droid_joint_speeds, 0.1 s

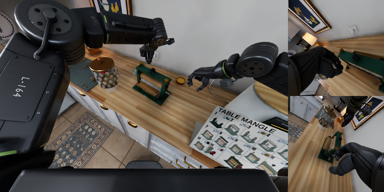R joints 89 78 -76 130 87 -65 18, 432 -235 337, 0 0 -100, 82 58 0, 26, tips 13 20 104, 20 59 105, 5 59 106, -8 34 55, -18 33 50. L joints 115 0 -118 68 85 -71 91, 629 -31 346, 3 -2 -100, -93 -36 -2, 11, tips 13 -25 105, 21 -49 106, 6 -49 106, -8 -36 47, -18 -35 43. Torso joints 909. Base. Head 0 52. Camera 128 -5 657, 61 0 -79, 0 -100 0

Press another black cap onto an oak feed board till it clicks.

[0.00, -0.02, 0.00, -0.01, -0.01, 0.00, 0.00, 0.67, 0.000, 0.000, 0.000, 0.000, 0.000, 0.000, 0.000, 0.000, 0.000, 0.000, 0.000, 0.000, 0.000, 0.000, 0.000, -0.01, 0.00, 0.00, -0.02, 0.00, 0.01, -0.02, 1.00, 0.000, 0.000, 0.000, 0.000, 0.000, 0.000, 0.000, 0.000, 0.000, 0.000, 0.000, 0.000, 0.000, 0.000, 0.000, 0.000, -0.088, -0.166, 0.01, 0.00, 0.00]
